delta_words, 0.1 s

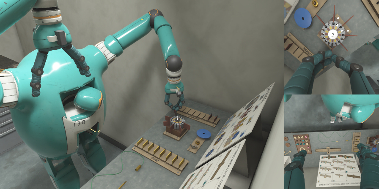R -217 224 493, 0 100 0, 61 -1 79, 126, tips 0 -75 146, 12 74 147, -12 74 147. L 151 550 853, 7 100 2, -99 8 -11, 0, tips 0 6 144, 12 -6 146, -12 -7 145. Base. Camera 660, -1 48 87, 100 2 0

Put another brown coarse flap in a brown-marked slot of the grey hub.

R right 0 tipaway 0 L down 2 tipaway 0t500472481i500523487m500523488 B500500500
